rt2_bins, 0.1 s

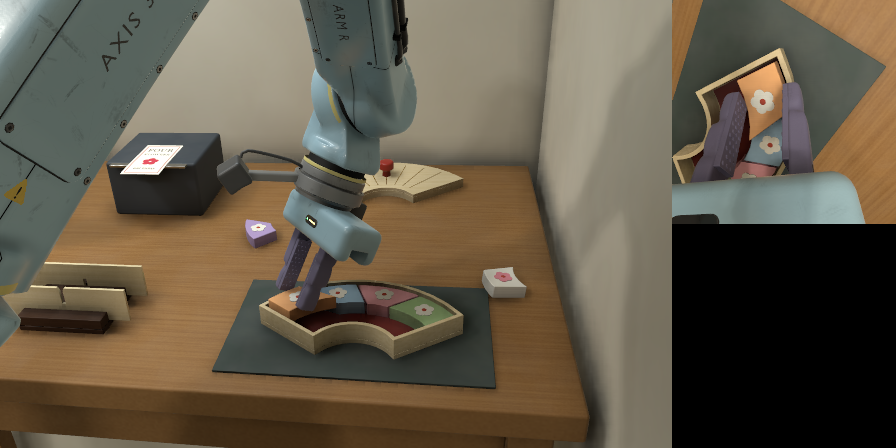R 456 -132 41, -31 37 -87, 76 64 0, 30. Camera -90 -276 403, 87 15 -47, 15 -99 -5

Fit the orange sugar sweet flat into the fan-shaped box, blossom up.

0 128 128 128 128 128 128 156
